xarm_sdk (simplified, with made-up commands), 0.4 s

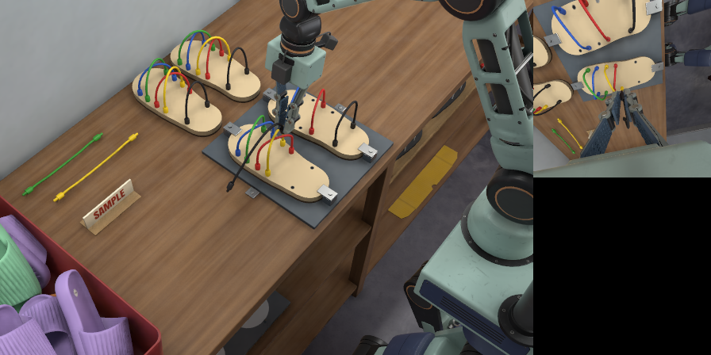R 493 37 169, 0 16 -99, -100 -1 0, 10. Base. Camera -46 761 1191, 38 -46 -80, -77 -63 0
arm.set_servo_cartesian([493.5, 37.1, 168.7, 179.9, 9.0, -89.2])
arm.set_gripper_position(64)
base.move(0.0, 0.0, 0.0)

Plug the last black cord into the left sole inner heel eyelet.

arm.set_servo_cartesian([444.6, -1.3, 102.0, 179.4, 24.2, -90.1])
arm.set_gripper_position(0)
base.move(-0.1, 0.0, 0.0)
